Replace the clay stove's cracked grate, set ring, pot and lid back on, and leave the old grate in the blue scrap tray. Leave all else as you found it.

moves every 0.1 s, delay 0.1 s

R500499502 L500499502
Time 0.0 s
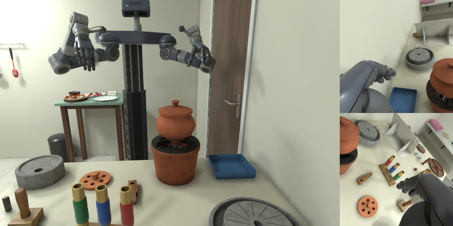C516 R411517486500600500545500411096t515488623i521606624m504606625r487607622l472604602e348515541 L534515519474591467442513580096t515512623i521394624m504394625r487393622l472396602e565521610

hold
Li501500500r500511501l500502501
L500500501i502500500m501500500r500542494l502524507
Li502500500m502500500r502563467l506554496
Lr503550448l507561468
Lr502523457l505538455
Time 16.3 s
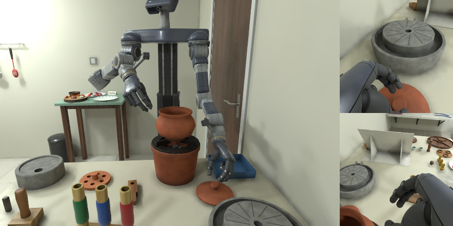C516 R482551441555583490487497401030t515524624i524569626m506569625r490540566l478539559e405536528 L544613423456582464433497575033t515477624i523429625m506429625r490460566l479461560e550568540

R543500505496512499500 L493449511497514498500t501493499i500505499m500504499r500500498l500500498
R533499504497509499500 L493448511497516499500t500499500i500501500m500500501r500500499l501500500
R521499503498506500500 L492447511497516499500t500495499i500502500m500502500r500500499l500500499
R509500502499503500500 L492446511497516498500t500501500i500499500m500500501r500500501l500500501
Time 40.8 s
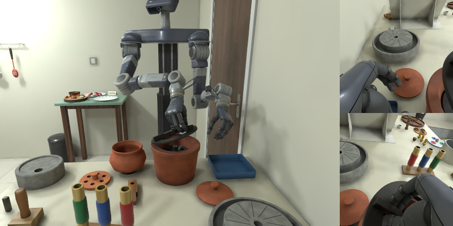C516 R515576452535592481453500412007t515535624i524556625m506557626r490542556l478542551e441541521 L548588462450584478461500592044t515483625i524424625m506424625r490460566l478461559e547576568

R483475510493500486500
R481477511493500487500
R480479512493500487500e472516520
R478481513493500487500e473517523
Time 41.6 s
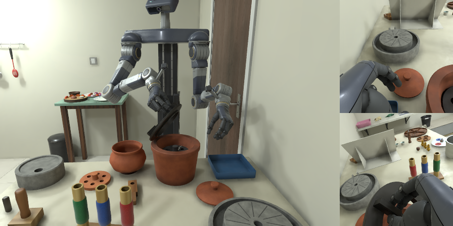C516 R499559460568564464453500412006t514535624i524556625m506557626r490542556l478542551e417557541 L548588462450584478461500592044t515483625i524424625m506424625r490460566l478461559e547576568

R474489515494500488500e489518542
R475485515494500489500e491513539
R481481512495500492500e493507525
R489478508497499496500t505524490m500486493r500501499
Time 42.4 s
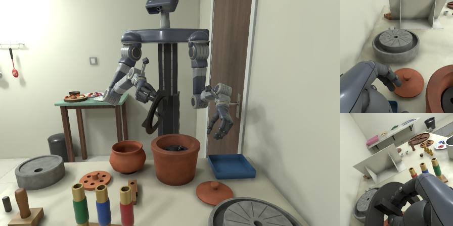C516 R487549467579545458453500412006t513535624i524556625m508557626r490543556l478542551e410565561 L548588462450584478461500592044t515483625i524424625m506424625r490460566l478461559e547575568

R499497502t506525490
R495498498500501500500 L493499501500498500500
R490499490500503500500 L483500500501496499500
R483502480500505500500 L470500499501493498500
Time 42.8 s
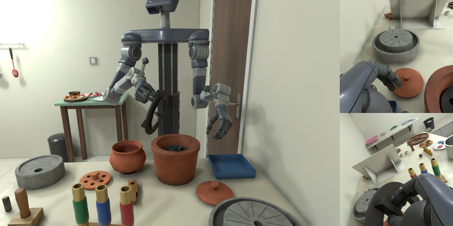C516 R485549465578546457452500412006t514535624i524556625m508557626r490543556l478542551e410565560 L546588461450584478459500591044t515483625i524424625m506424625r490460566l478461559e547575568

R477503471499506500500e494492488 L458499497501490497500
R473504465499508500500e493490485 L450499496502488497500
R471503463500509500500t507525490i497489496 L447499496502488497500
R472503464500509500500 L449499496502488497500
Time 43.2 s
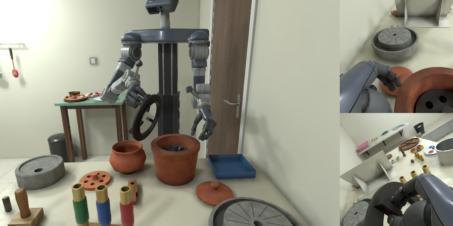C516 R475551451573545449443500418006t514535624i524556625m508557626r490543556l478542551e409563556 L528589459458587473446500584044t515483625i524424625m506424625r490460566l478461559e546576569

R474503467500508500500m497486492 L453499497502488497500
R479502473500506500500e498491486 L461499498501489498500
R485500481499505500500e498492489 L472499499500492499500e497495476
R491499491 L484499500500496499500
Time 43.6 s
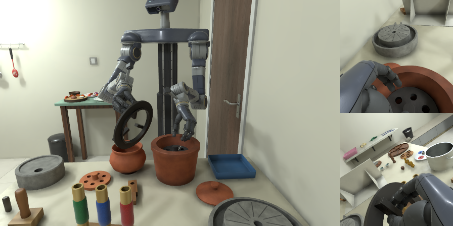C516 R465554437568545443435501424006t514535624i523556625m506557626r490543556l478542551e408559550 L509589457466589469433500574044t515483625i524424625m506424625r490460566l478461559e545574558

R497497498 L495499501
R500497502500501501500
L502499501500500501500
hold
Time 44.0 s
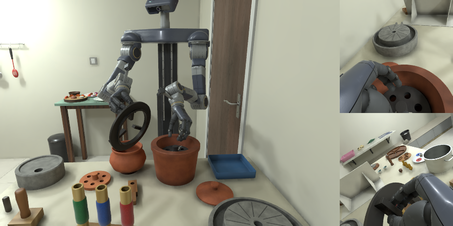C516 R463554435567545441434500425006t514535624i523556625m506556626r490543556l478542551e408558548 L506589457467589468431501573044t515483625i524424625m506424625r490460566l478461559e545573555

L501499501
hold
hold
R501497502 L502499502
R502497502
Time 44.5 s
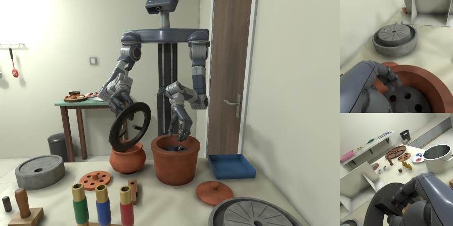C516 R463554435566545441433500425006t514535624i523556625m506556626r490543556l478542551e408558548 L506589457467589468431500572044t515483625i524424625m506424625r490460566l478461559e545573555

hold
hold
hold
L500508502
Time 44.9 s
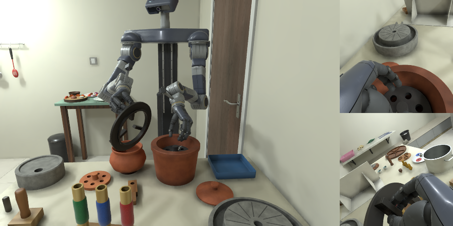C516 R464554435566545441433500425006t514535624i523556625m506556626r490543556l478542551e408558548 L506589457467589468431500573044t515483625i524424625m506424625r490460566l478461559e545573555

L500517502
L500522502
L500522501500500500500t500495500i500504500m500504500
L500519501t500494500i500505500m500505500
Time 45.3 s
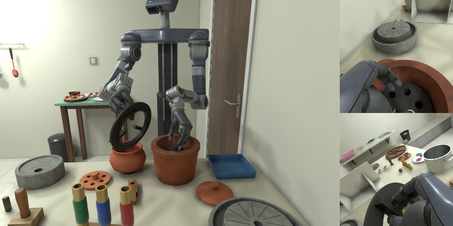C516 R464554435566545441433500425006t514535624i523556625m506556626r490543556l478542551e408558548 L506595457467589468431500573044t515483625i524424625m506424625r490460566l478461559e545574557

L500515502i500505500m500505500
L501508502t500495500i500505500m500505500
Lt500495500i500505500m500505500
L501499501t500495500i500505500m500505500
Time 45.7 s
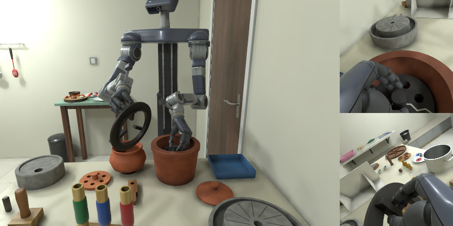C516 R464554435566545441433500425006t514535624i523556625m506557626r490543556l478542551e408558548 L506602457467589469431500573032t515476625i524430625m506430625r490460566l478461559e545574559

Lt500494500i500505500m500505500
Lt500494500i500505500m500505500
Lt500495500i500505500m500505500
Lt500496498i500502499m500501499
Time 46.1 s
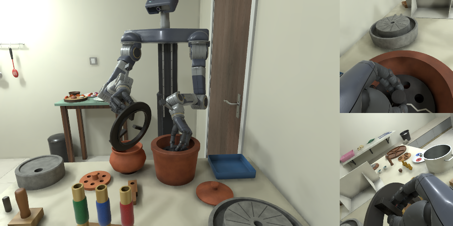C516 R464554435566545441433500425006t514535624i523556625m506556626r490543556l478542551e408558548 L506602457467589469431500572020t515471625i524436626m506435626r490460566l478461559e545574559

Lt501489497i499504499m500504498r500500498l501500499
Lt501483494i499507497m500507496r500500497l501500497
Lt501481494i498508497m500508497
L501498502500500500500i499508497m500508497r500500497l501500497
Lr500500497
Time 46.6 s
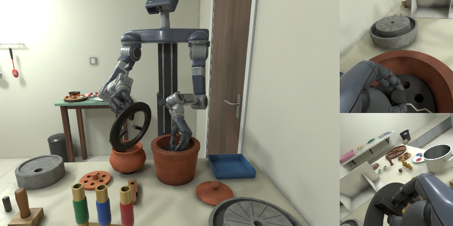C516 R464554435566545441433500425006t514535624i523556625m506556626r490543556l478542551e408558548 L506602457467589469431500573018t515469624i524437625m506436625r490460563l479460557e545574559

Lm499509497l500500498
L500498501500500500500r500500497l500500498
hold
L500496501t502482495i498508498r500499497l500499498
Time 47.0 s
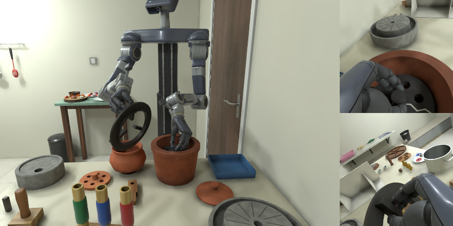C516 R464554435566545441433500425006t514535624i523556625m506556626r490543556l478542551e408558548 L506602457467589469431500572017t515469624i524437625m506436625r490460560l479460554e545574559

L501487502
L501475502
L501466502r499499498l500499499
L504461502500499500500
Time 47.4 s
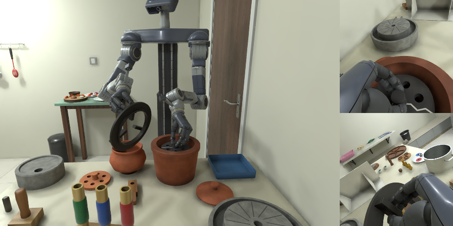C516 R464554435566545441433500425006t514535624i523556625m506556626r490543556l478542551e408558548 L506595457467589469431500572017t515469625i524437625m506436625r490459558l479459552e545574558

L516463504500496500500
L529471507500493500500i499509497r500498499l500499499
L542484510500491500500
L550495512500489500500
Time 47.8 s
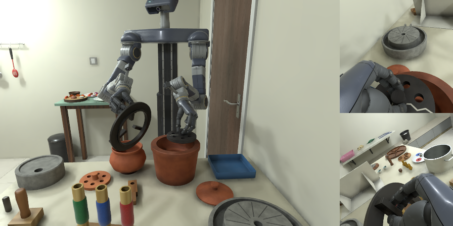C516 R464554435566545441433500425006t514535624i523556625m506557626r490543556l478542551e408558548 L515582458470589467426500567017t515469625i524437625m506436625r490457556l478458551e545573555

L553501512500487500500
L553502512499486500500
L552506512500486499500
L551511511500486499500
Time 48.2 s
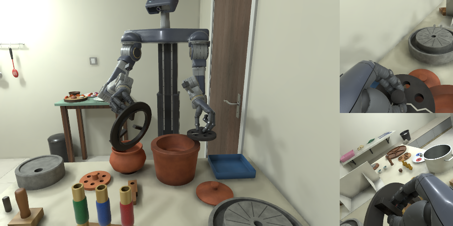C516 R464554435566545441434500425006t514535624i523556625m506556626r490543556l478542551e408558548 L538583463476589461414500552017t515469625i524437625m506436625r490457556l478458551e546575563

L547520510500486500500
L542529510500486500500
L536536510500486499500
L531541509499487499500
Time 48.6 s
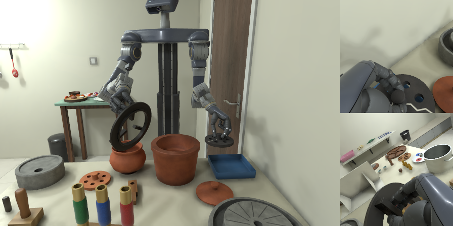C516 R464554435566545441433500425006t514535624i523556625m506556626r490543556l478542551e408558548 L558594467485589458405500533017t515469625i524437625m506436625r490457556l478458551e546576571

L527542507499488500500
L524539506500488500500
L518529505500491500500
L512519504500494500500
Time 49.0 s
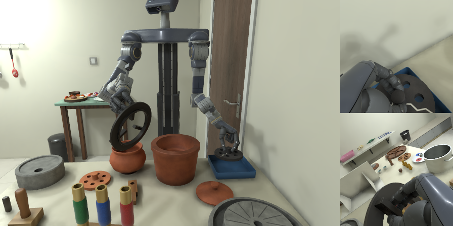C516 R464554435566545441433500425006t514535624i523556625m506556626r490543556l478542551e408558548 L570612469493589456401500515017t515469625i524437625m506436625r490457556l478458551e545576575

L506508504
hold
L500498502
hold
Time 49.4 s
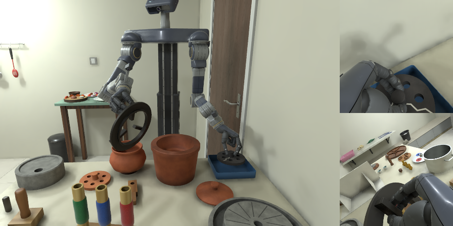C516 R464554435566545441433500425006t514535624i523556625m506556626r490543556l478542551e408558548 L572615470495589455401500512017t515469625i524437625m506436625r490457556l478458551e544576575

L500499501
L500505500
L499513499501499500500t503483494m500509496
L499519499
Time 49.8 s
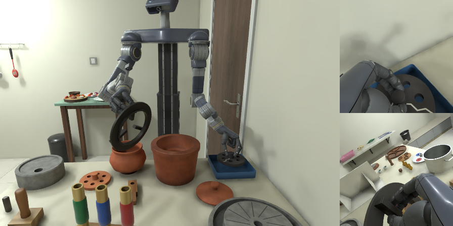C516 R464554435566545441433500425006t514535624i523556625m506556626r490543556l478542551e408558548 L572618469495590456401500512017t515469625i524437625m506436625r490457556l478458551e545576575

L499520499501500500500
L500517500
L500512501t502487496i499506498m500507497
L500506502t500495499i500502499m500502499
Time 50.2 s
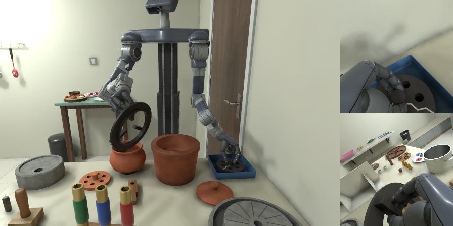C516 R464554434566545441433500425006t514535624i523556625m506556626r490543556l478542551e408558548 L572626468495590457401500511017t515469624i524437625m506436625r490457556l478458551e545576573

Lt500501500i500499500m500499500
Lt500502500i500498500m500498500
Lt500503500i500497500m500497500
Lt500504500i500496500m500496500
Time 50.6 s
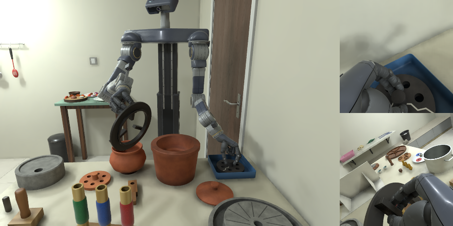C516 R464554435566545441433500425006t514535624i523556625m506556626r490543556l478542551e408558548 L572627469495590457401500511022t515472625i524435625m506434625r490457556l478458551e545576573

Lt500505500i500496500m500496500r500502504l501502503
Rt508525489 Lt500503500l501503504
Lr500502507l500501504
Lr500500504l500501502
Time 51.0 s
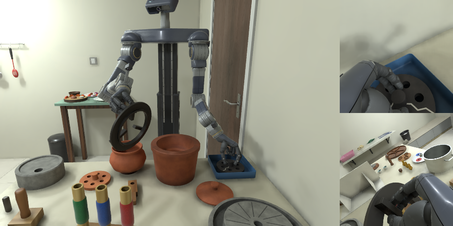C516 R464554435566545441433500425006t514535624i523556625m506556626r490543556l478542551e408558548 L572627469495590457401500511030t515476625i524431625m506430625r490459559l479460554e545576573

Lr500500504l500500502
hold
Lr500500502l500500502
Lr500500502
Ll500500502
L500497501t500504500i500496500m500496500r500501501
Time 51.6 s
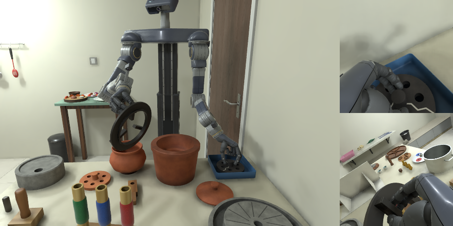C516 R464554435566545441433500425006t514535624i523556625m506556626r490543556l478542551e408558548 L572627469495590457401500511031t515476625i524431625m506430625r490459565l478460557e545576573

L500488501t500507500i500493500m500494500l501500501
L499477501t500506500l501500501
L493467501
L485461499500498500500l500501501
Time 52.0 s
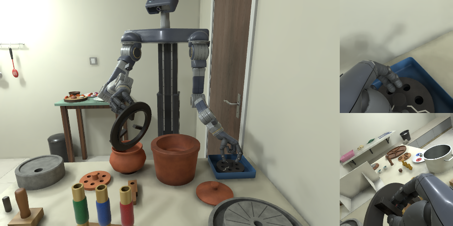C516 R464554435566545441433500425006t514535624i523556625m506556626r490543556l478542551e408558548 L572622469495590457401500511042t515482625i524425625m506425625r490460566l479460559e545576573

L476460497499497500500
L469460496499496500500
L464461495499496500500
L463463494499496500500
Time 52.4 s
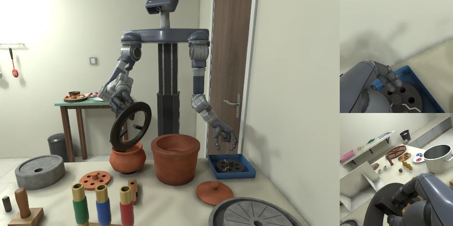C516 R464554435566545441433500425006t514535624i523556625m506556626r490543556l478542551e408558548 L562606467497590456400500507044t515483625i524424625m506424625r490460566l478461560e546576569

L460467494499496500500e500495466
L456472494499496500500
L454479494499496500500
L451485493499496500500
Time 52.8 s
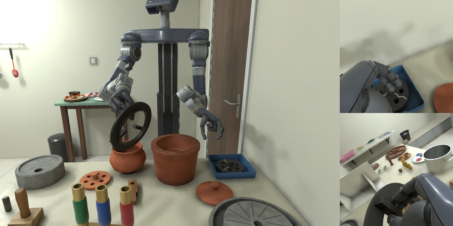C516 R464554435566545441433500425006t514535624i523556625m506556626r490543556l478542551e408558548 L544592464500589454400500501044t515483625i524424625m506424625r490460566l478461560e545574556

L452492493500496500500
L455496494500497500500
L466498496499498500500
L478498498499498501500
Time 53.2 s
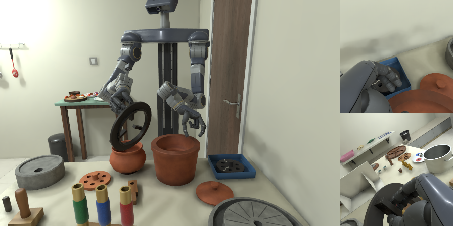C516 R464554435566545441433500425006t514535624i523556625m506556626r490543556l478542551e408558548 L524588460503589454400501495044t515483625i524424625m506424625r490460566l478461560e538569542

L490499500500499501500
L498499501
hold
hold
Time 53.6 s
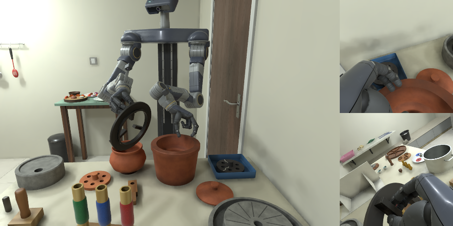C516 R464554435566545441433500425006t514535624i523556625m506556626r490543556l478542551e408558548 L518587459504589454400501493044t515483625i524424625m506424625r490460566l478461560e535567539

hold
B501495500
B503487500
B506478500
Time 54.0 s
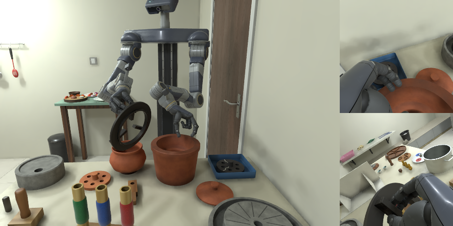C516 R463554435566546441433499425006t514535624i523556625m506556626r490543556l478542551e408558548 L517587459503589454400500493044t515483625i524424625m506424625r490460566l478461560e534567539

B509469500
B511461500
Rt506525490 B512454500
B513448500
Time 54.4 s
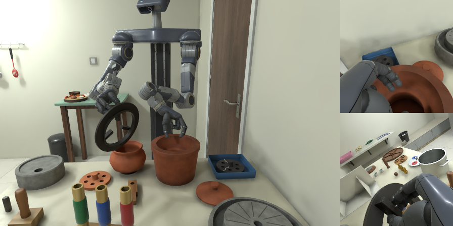C516 R448554432566546441433500425006t515535624i523556625m506556626r490543556l478542551e395558546 L502587457503589454400500493044t515483625i524424625m506424625r490460566l478461560e521567537

B515443500
B516440499
B517437499
B517436500
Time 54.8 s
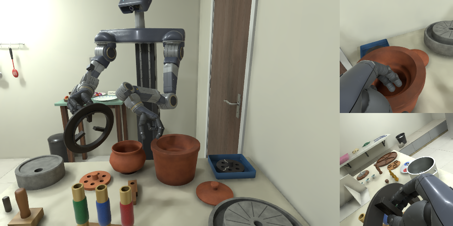C516 R422554429566545440433500425007t514535624i523556625m506556626r490543556l478542551e370558542 L476587453503589454400500494044t515483625i524424625m506424625r490460566l478461560e496567533

B517436500
B517437500
B516440500
B515444500
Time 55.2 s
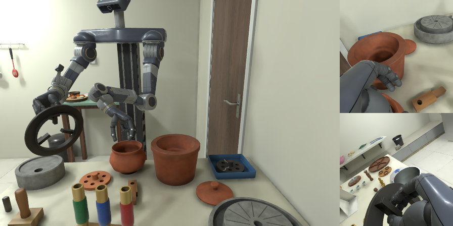C516 R393554424566545441433500425006t514535624i523556625m506556626r490543556l478542551e341558538 L447587449503589454400500493044t515483625i524424625m506424625r490460566l478461560e468567529

B513449499
B512455499
B510463500
B508471500
